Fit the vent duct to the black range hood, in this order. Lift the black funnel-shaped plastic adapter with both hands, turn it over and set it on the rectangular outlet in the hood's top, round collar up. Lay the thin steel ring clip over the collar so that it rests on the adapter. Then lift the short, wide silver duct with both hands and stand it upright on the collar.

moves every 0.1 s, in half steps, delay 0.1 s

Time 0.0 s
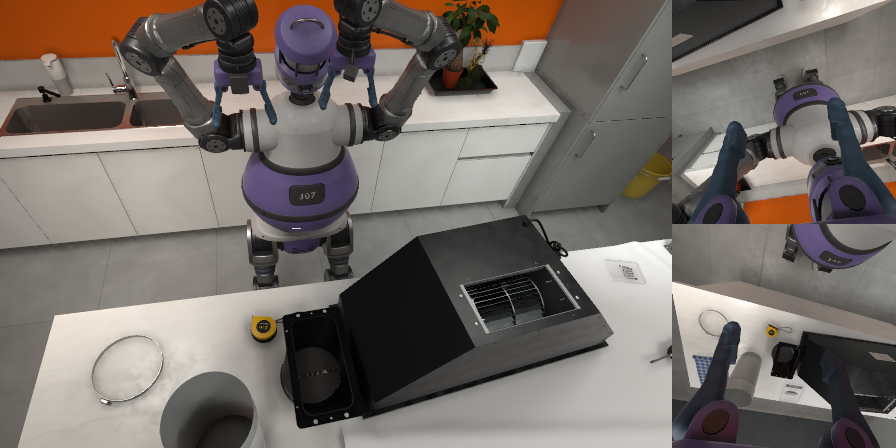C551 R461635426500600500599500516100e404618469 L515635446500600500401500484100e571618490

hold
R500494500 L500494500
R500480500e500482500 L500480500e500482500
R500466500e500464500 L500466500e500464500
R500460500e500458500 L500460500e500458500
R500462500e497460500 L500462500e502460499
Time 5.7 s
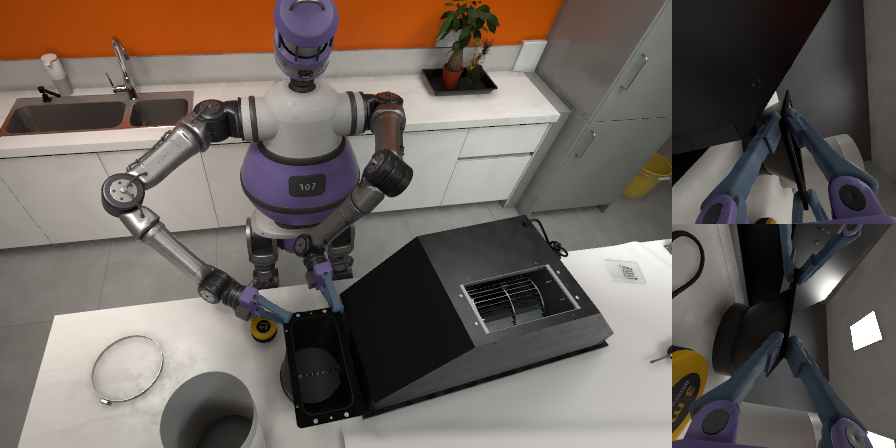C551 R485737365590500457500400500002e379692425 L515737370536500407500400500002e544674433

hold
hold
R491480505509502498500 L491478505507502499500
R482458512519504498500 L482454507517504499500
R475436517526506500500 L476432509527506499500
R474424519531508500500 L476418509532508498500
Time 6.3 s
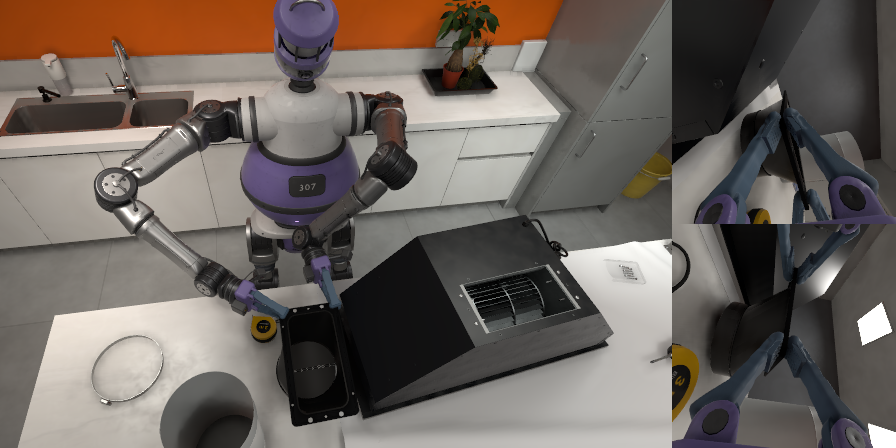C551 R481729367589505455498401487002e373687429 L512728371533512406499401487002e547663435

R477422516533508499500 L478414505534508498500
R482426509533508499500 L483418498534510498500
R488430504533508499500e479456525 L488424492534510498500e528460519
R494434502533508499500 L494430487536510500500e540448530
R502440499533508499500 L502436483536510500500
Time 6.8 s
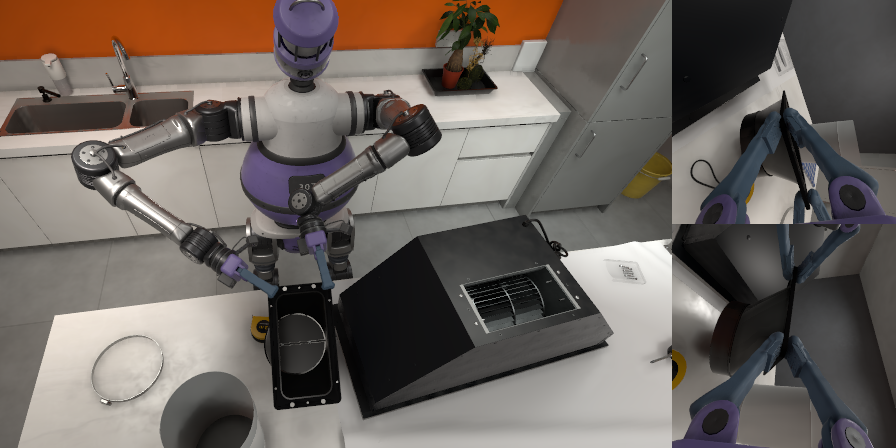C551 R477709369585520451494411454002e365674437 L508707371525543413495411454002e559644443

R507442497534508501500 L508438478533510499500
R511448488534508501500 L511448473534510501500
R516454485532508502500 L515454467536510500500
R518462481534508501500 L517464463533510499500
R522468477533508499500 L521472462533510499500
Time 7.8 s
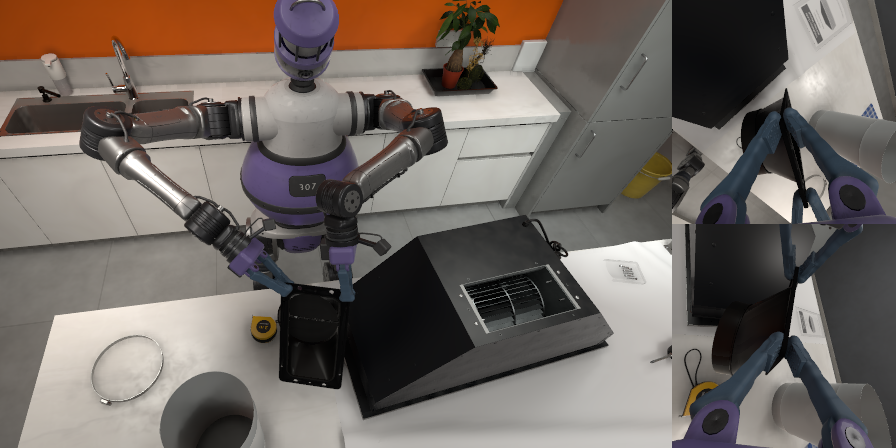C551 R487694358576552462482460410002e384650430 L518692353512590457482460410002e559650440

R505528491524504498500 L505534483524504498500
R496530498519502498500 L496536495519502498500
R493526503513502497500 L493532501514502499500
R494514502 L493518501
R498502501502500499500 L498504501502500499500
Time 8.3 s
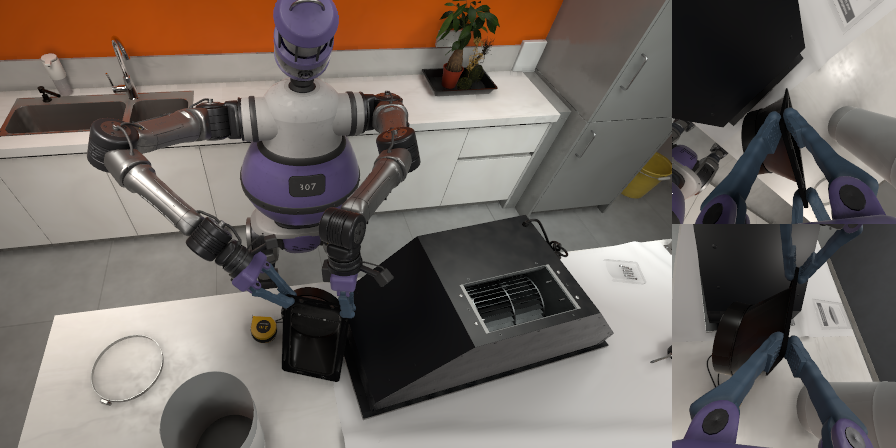C551 R487701357576557468479475405002e386654427 L517701351512595473479475405002e547659436

L501500502
hold
hold
R500500500 L500502500
R500502500 L500504500499500498524
L500504500
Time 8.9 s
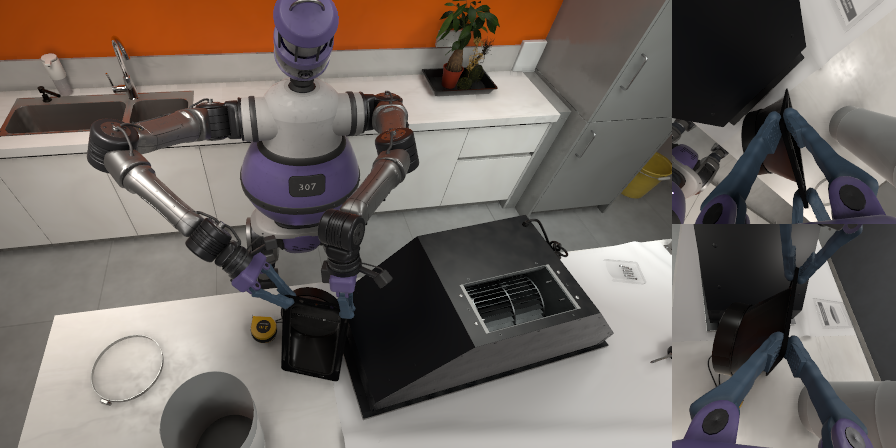C551 R487701357576557469480475405002e386655427 L517701351512595472479475405002e547659436

hold
hold
L500496500
L498474507
L493450513497498500500
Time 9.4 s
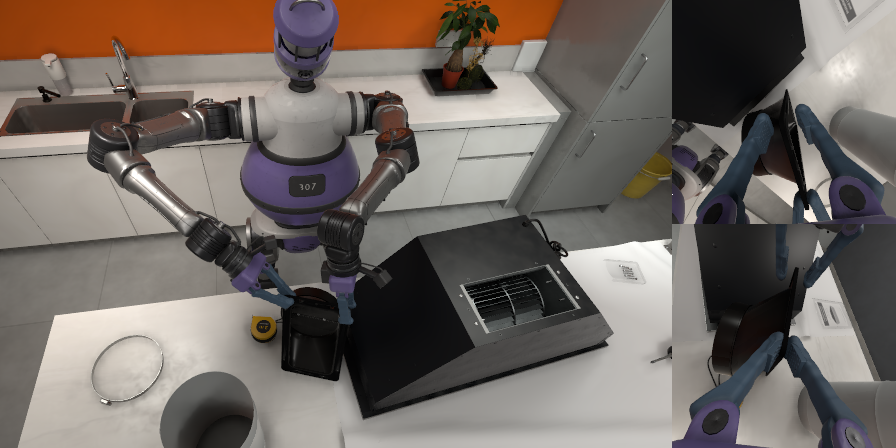C551 R487701357576557469479475405002e386655427 L517699351512595472479475405030e547658437

L487432516487496503500
L481426515475494504500
L480430516467492504500
L475440520460490504500
L475458523458488508500
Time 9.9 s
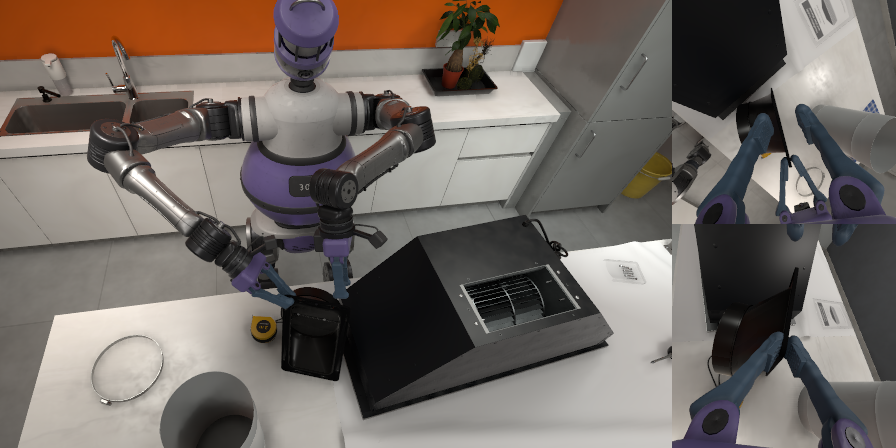C551 R487701357576557469480475405002e386655427 L512680356513585449486451414030e558643443

L473474527459488510500
L473492530459488510500
L472508533459486510500e510462528
L474522534460486511500
L475536536460486511500
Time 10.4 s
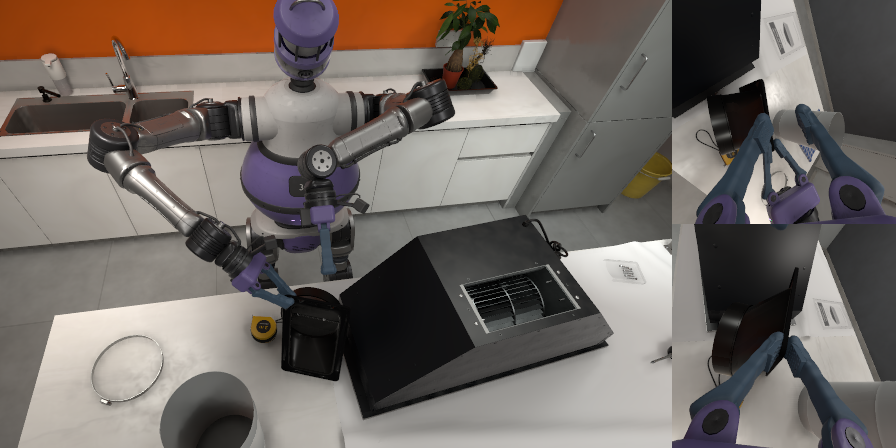C551 R487701357576557469480475405002e386655427 L504679365514560421501421439030e563633451

L479550538460486511500
L479560538460488514500
L481568536460488514500
L486576534460486514500
L491580533459486513500
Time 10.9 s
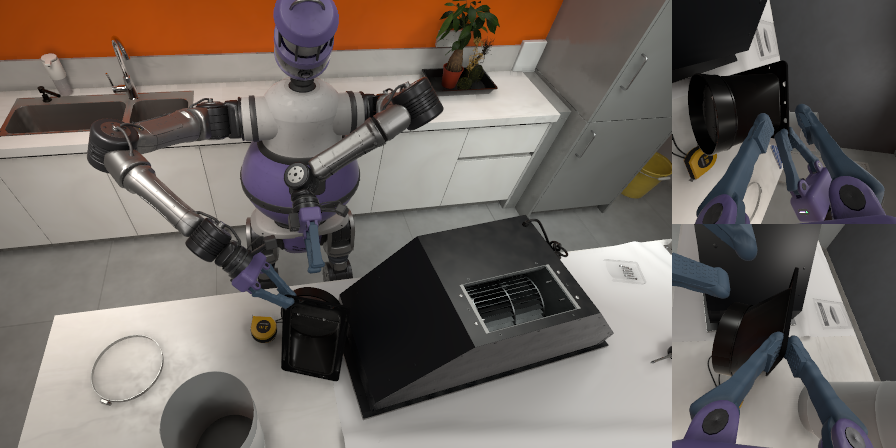C551 R487701357576556469480475405002e386655427 L499696375519528406517405475030e552637447

L497582531459488513500
L504580525459490513500
L511574517459490510500
L516556510465492508500
L515536503474494506500
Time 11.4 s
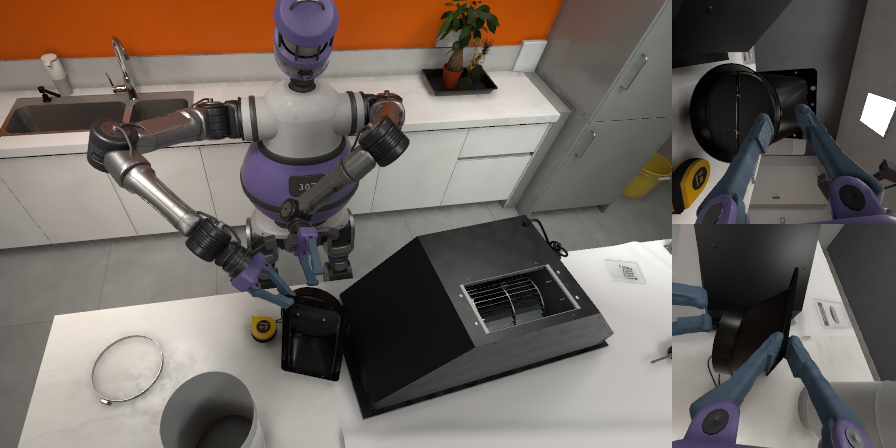C551 R487701357576556469479475405002e386655427 L501717381527494404527405514030e536658438

L512518498487496503500
L504506499
L502500499500500500500
hold
L500500497
L505498483
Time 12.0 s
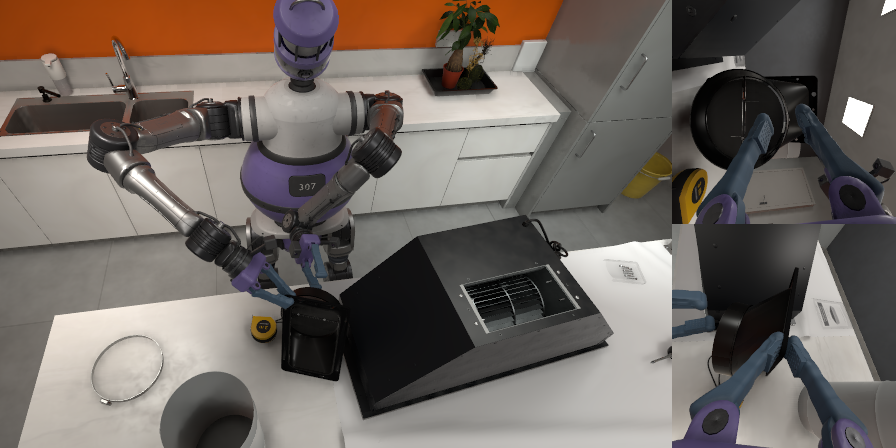C551 R487701357576556469480475405002e386655427 L502719381528488405528406520030e535661437

L509494470
L511494463503498500500
L510494464
L506496469
L505496478
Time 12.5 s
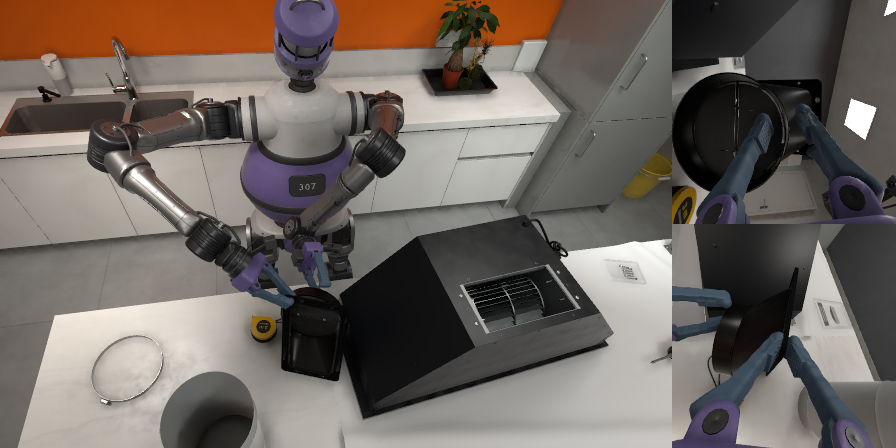C551 R487701357576556469480475405002e386655427 L505717372529489405528406519030e537661437

L503498487
Le509502498
hold
L500500500500500500470
L500500500
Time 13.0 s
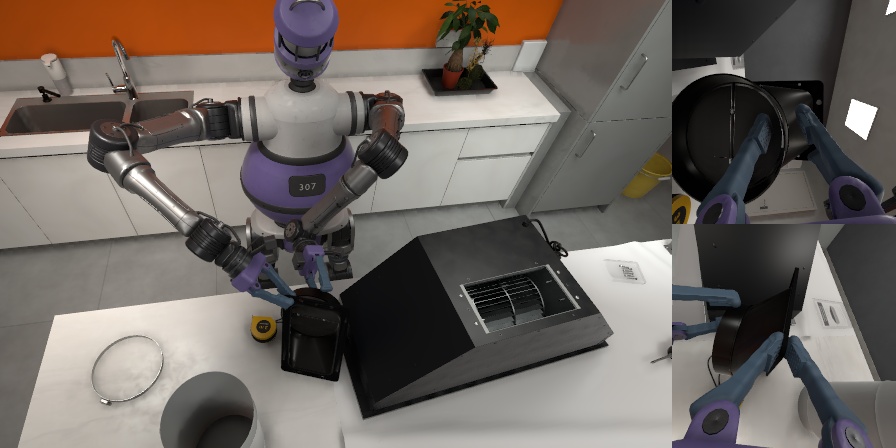C551 R487701357576557469479475405002e386655427 L505717371529489405528406519030e539661437

hold
hold
hold
hold
hold
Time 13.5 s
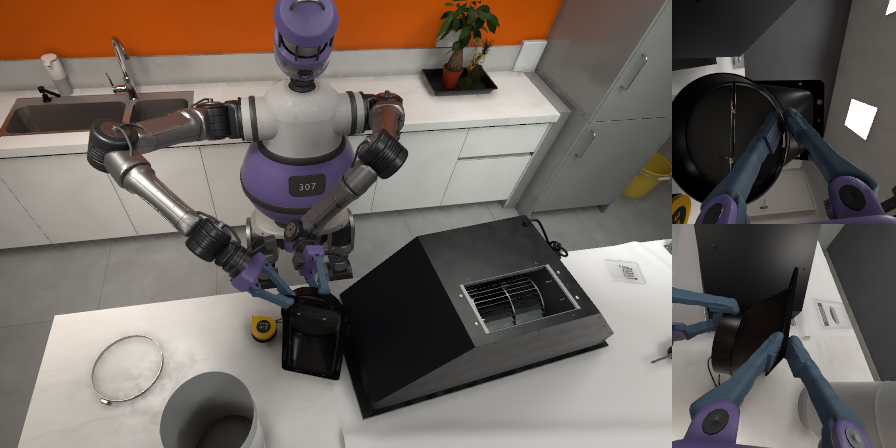C551 R487701357576556469479475405002e386655427 L505717371529489405528406519002e539661437

hold
R489484496506500495500 L493476501507500492500
R477464493513500487500 L484448500513500487500
R470444491519500479500 L479420499518500481500
R472432491523500474500 L482404499524500476500
R483428488523500474500e493510501 L492394496525502474500
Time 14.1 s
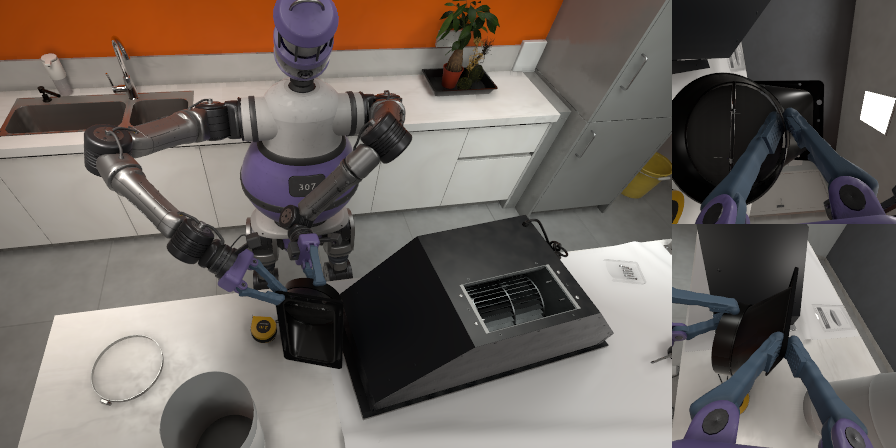C551 R481690355584548476477492403002e381660428 L501701370529499404514401505002e541647442

R496428488525502474500 L503394495524504476500
R507430489525502474500 L512394493524504476500
R514432491524504476500 L519396492524506476500
R524434491524506476500 L528398490524506476500
R533436494524506476500 L536402491524506476500e547448552
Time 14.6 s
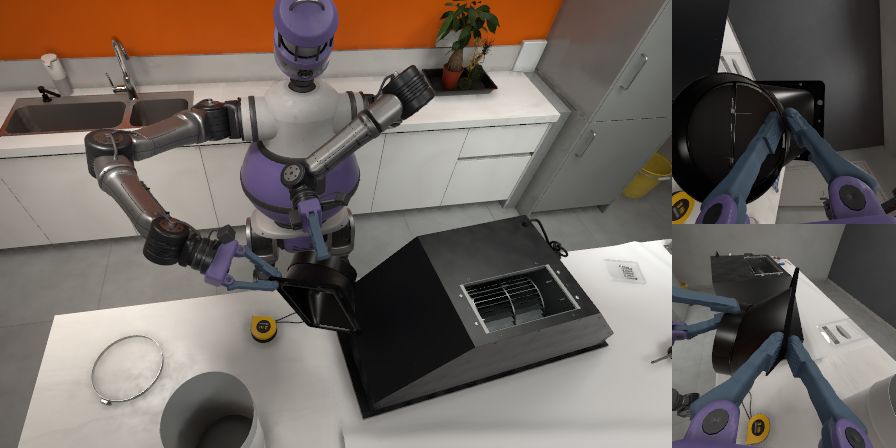C551 R483671352594531483476523406002e384660426 L505672368527517405489403480002e553627456

R545440495525508477500 L545406489524508476500e549456551
R552444497525508477500 L551408487524510476500
R560448498525508477500 L558414486525510477500
R567454500526510479500 L566420486525510477500
R575460501526512479500 L573428485525512477500
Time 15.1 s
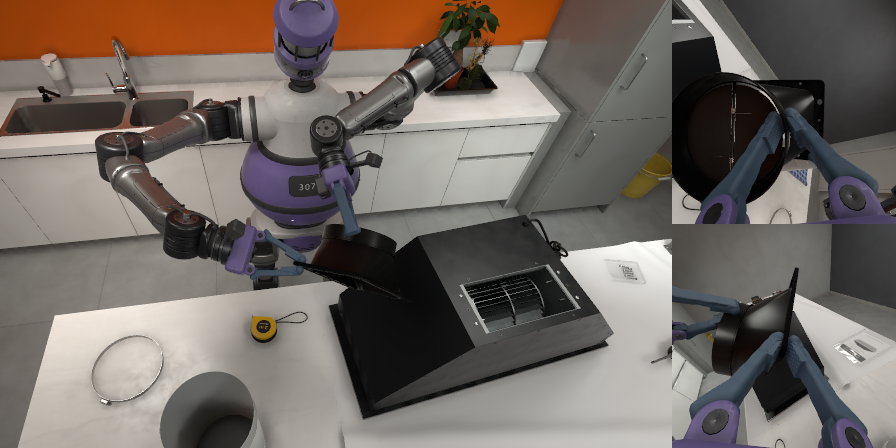C551 R498655351597514481477551417002e392659422 L521648365524535409466416458002e568619467

R581464504528512480500e545480489 L580434484526512479500
R586472508528512480500 L584446483526512479500
R589480508526514481500 L587454484526514479500
R593488510527514483500 L590466481526514481500
R597496512527514486500 L593478481526514481500
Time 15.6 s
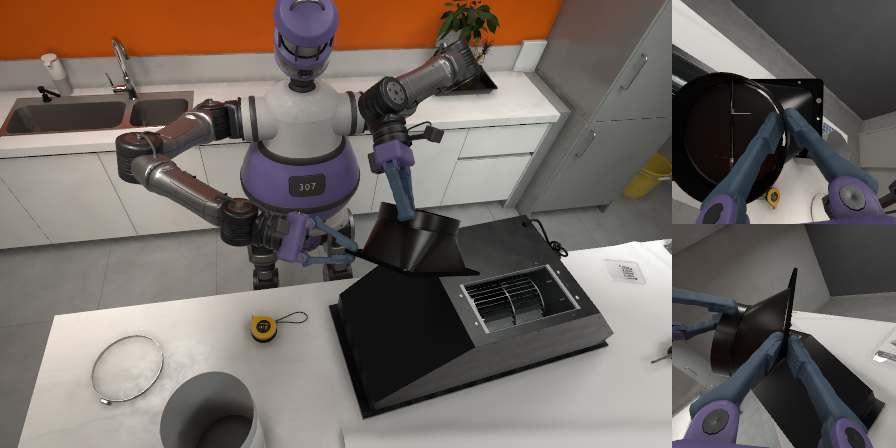C551 R522648353595501469479576438002e406655419 L544633361520555419445438445002e580622468

R601506514527516486500 L596490482526516481500
R602514515527516486500 L597500483526516481500
R601526516528516487500 L596514482526516484500
R598534516527516489500 L594526483524516486500
R596542517525516490500 L590538484526516487500
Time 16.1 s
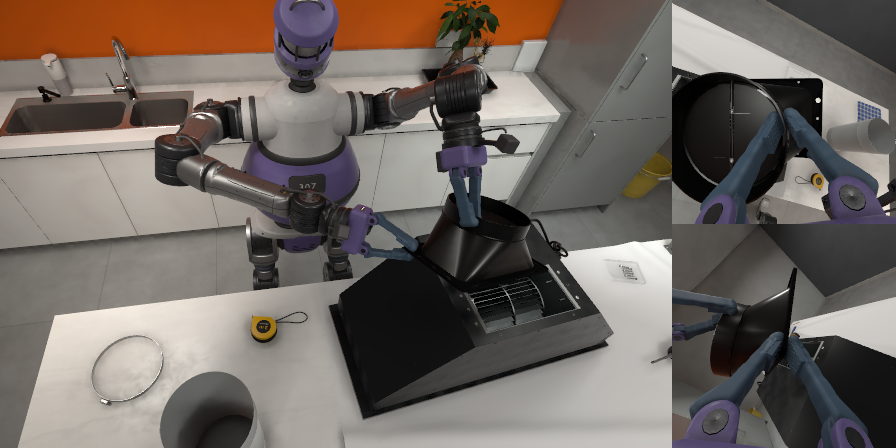C551 R550653357589499454482592464002e429655417 L570634357515572432427462443002e585629463

R592550518525516493500 L587548486524516488500
R587558515523516494500 L581558486522516490500
R582562516523514494500 L577564487522516490500
R570560513522512495500 L562562488518514491500
R554552510516510497500 L549554491515510493500
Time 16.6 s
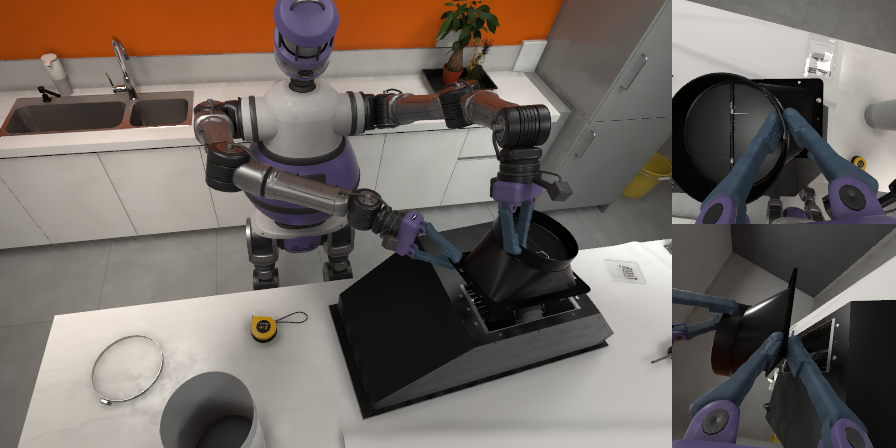C551 R574669361580505441485598489002e453661420 L592650353511585448417480449002e584639454

R540540509512508498500 L536544494512508496500
R528530506509506498500 L523532494507506497500
R513516503 L510516497503504497500
L502504499
R498498501
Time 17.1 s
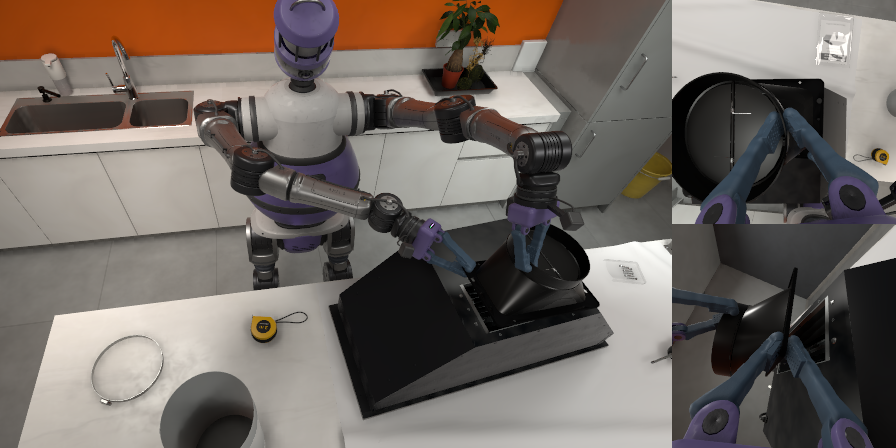C551 R580676363577508437486599496002e462666423 L598657352510588454414485451002e582643450

hold
R501500502 L500500500
R501510502 L500510500
R501520502502500499500 L500520500502500499500
R501524502 L500524500503500500500
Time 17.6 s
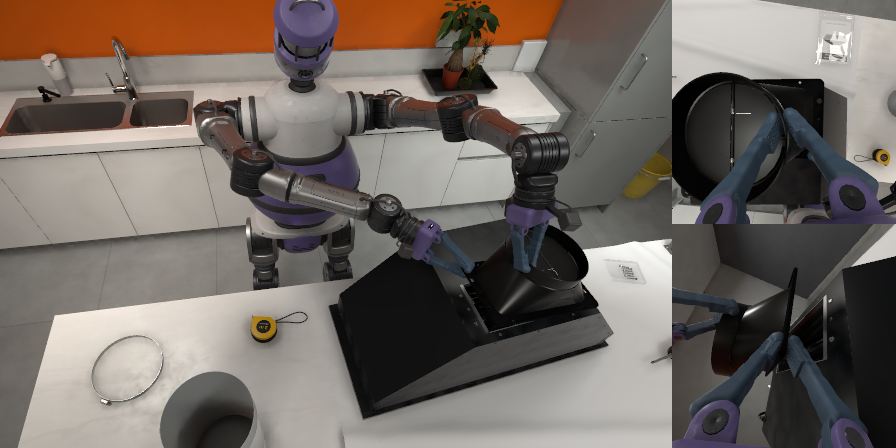C551 R580678363577508437486599496002e461668422 L598659353511588454414485451002e585643451

R500524500503500500500 L499524498503502500500
R501522502 L498520501
R500516503502500499514 L500514503
R500508503 L498506501
R500502500 L500500500
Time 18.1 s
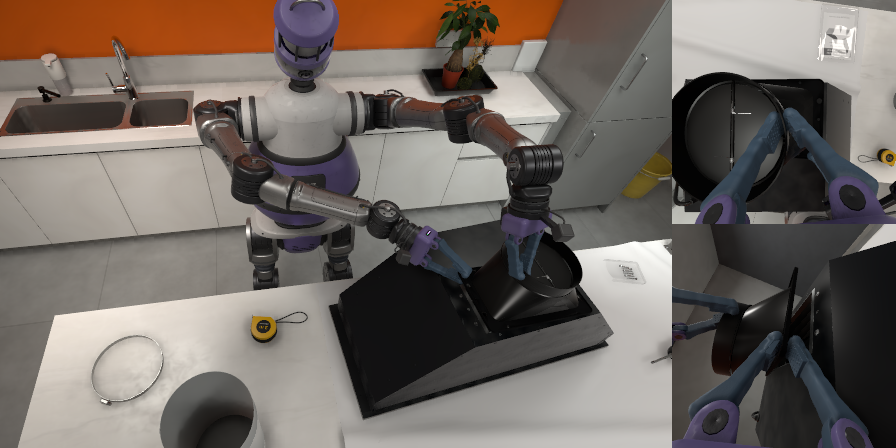C551 R580683363577509437487599497020e461671421 L598664352511589455414486452002e588645452

hold
R497500503
R480498516
R461494531 L500500500
R454492535 L497502500502500499500
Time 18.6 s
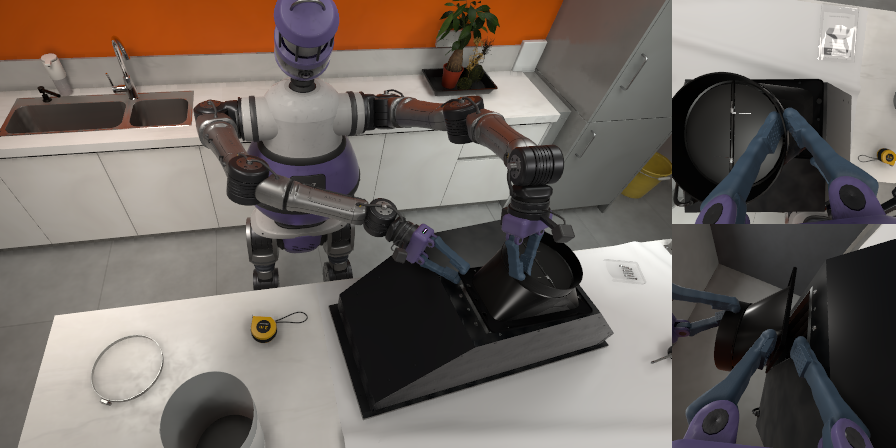C551 R576682367577509437486599497020e455670419 L598664352511589455414486452002e588645452

R455492534 L496504501502500496500
R459494528 L494510499501500494500
R463494525 L494512499502500493500
R465492523 L493516498504500492500
R464492522e463480496 L490518498502500490500
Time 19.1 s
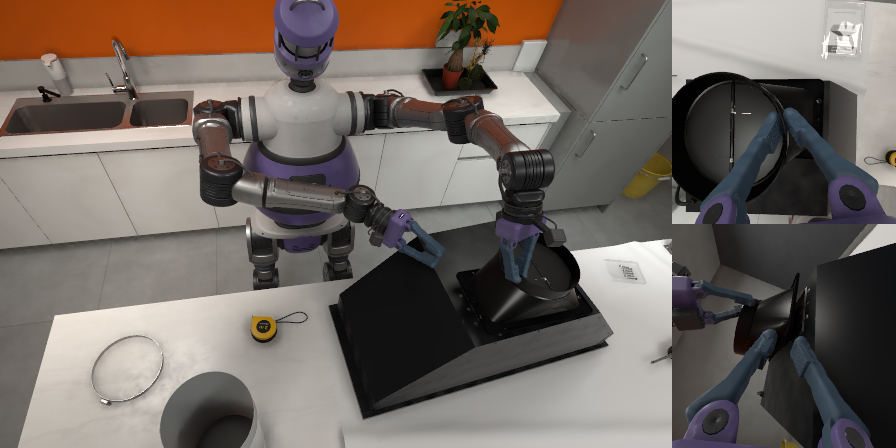C551 R565680375577509437487599497020e443667415 L596667352516589457413492452002e588645451

R464492522 L492516499502500490500e497494503
R466492522 L494514499502500493500
R471494518 L494512499501498494500
R477496513 L494510499502500496500
L497504500502500499500
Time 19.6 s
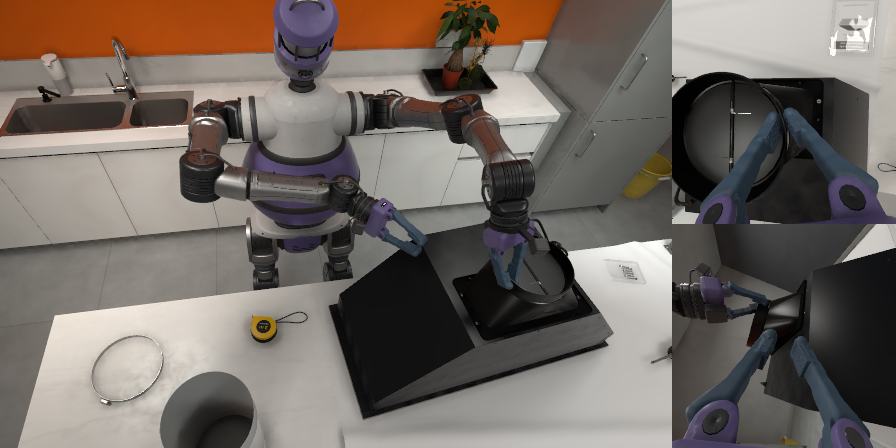C551 R556678380577509437487599497020e434664415 L595671352522588458413499451002e587644452

R498500501
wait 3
R500500500 L502502499
L500500497500500500524
hold
L500500500
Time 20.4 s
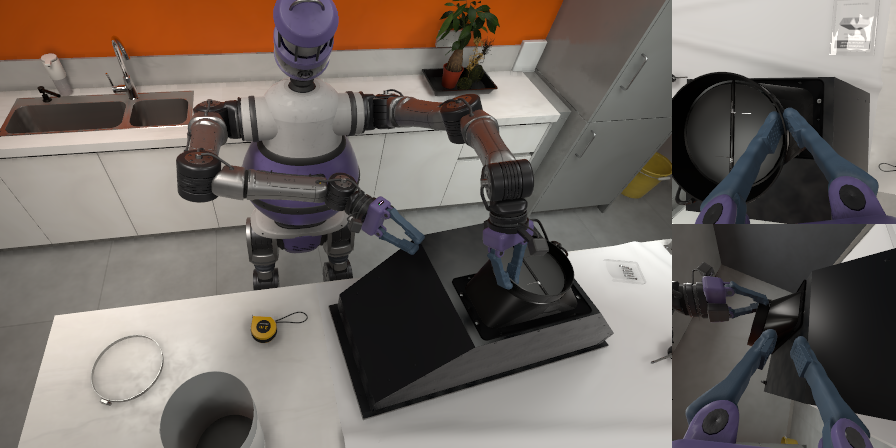C551 R556678380577509437486599497020e434663415 L594671351522588458413499451002e587645451

hold
hold
hold
L500498503
L493474513
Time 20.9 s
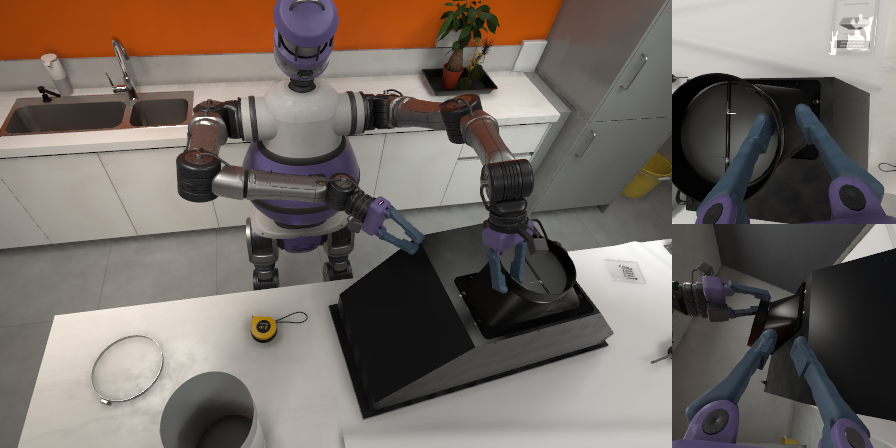C551 R556678380577509437487599497020e434663415 L594670352522588458413499451030e587644452

R496502498501498502500 L485450523
R477510493503492500500 L470444527498506510500
R450524486507486499500 L456452522498512523500
R423540475510476500500 L444464514495518535500
R404550467513468500500 L432474508494522543500
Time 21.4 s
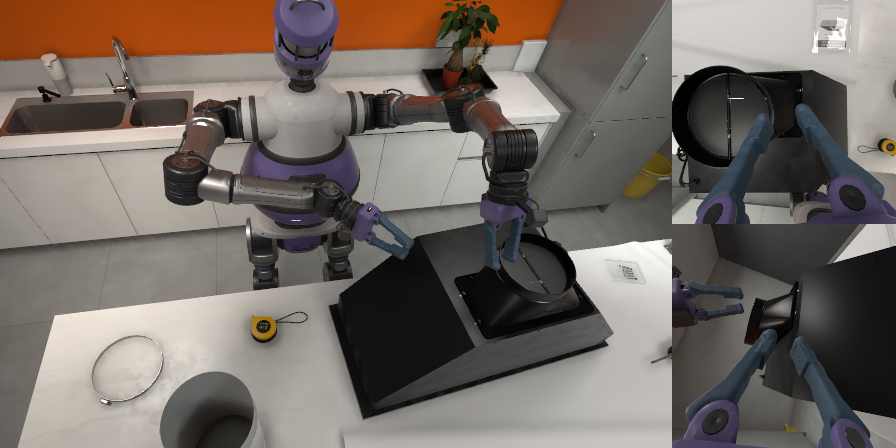C551 R546683377583512446486599500020e420667413 L585658358505589455410484459030e589640456

R394554465514466504500 L426480511493526549500
R394552467512466508500 L426486516495526551500
R394552467510466510500 L430492521496526552500
R393550466509468514510 L430498521496526552500
R391552464507470518500 L429504524495524551500
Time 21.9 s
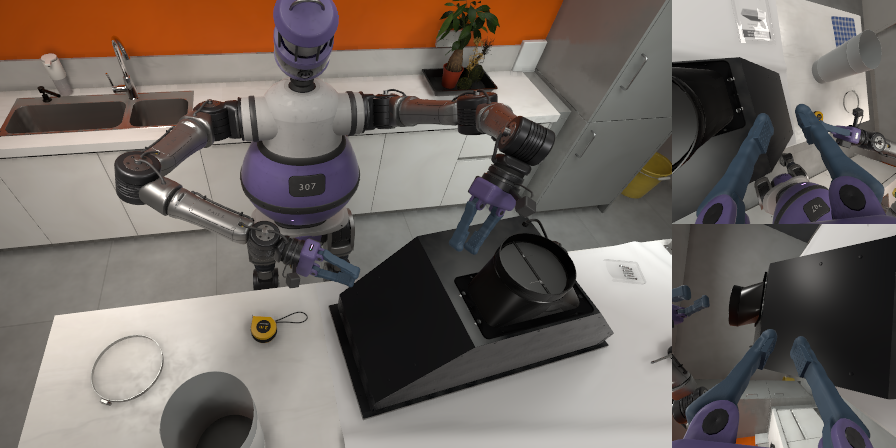C551 R516698368594523476478597506020e395667418 L565654362454577455421442482030e599647458

R393552466506472521500 L430508528495524551500e548548512
R393552466504476525500 L433512531496524549500
R393552466503480529500 L436518532498524545500
R390554466502484534500e495494504 L440522533498524542500
R390552466502488537500e493508501 L445524534500520541500
